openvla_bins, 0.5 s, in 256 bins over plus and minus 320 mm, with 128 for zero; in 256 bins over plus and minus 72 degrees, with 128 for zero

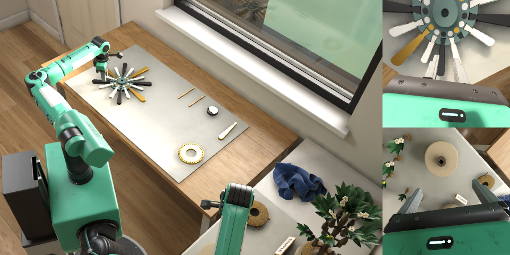R 124 332 1324, -5 65 76, -8 -76 65, 110. L -455 -267 2153, -5 65 76, -8 75 -65, 31. Base. Camera 2317, 6 -66 -75

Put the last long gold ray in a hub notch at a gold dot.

128 128 128 128 128 128 255 177 146 114 126 156 160 72 128 128 128
